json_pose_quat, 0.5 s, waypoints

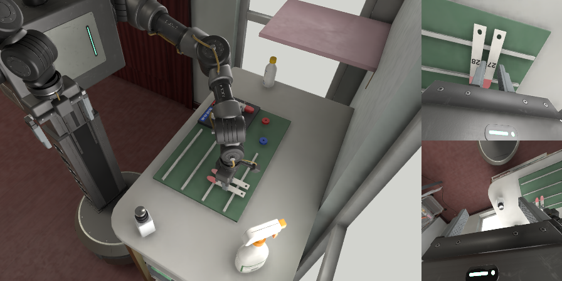R 340 -160 405, 0 0 -100, 0 100 0, 110. L 620 154 44, 0 0 -100, 17 -99 0, 26. Base. Camera 908 -328 952, -39 51 -77, 78 63 2
{"right": {"position": [0.340, -0.160, 0.405], "rotation": [0.000, 0.000, -1.000, 0.000], "gripper": 0.110}, "left": {"position": [0.620, 0.154, 0.044], "rotation": [0.001, -0.997, -0.083, -0.001], "gripper": 0.026}, "base": [0.000, 0.000, 0.000]}

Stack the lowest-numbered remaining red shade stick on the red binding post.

{"right": {"position": [0.340, -0.160, 0.404]}, "left": {"position": [0.620, 0.154, 0.032]}}
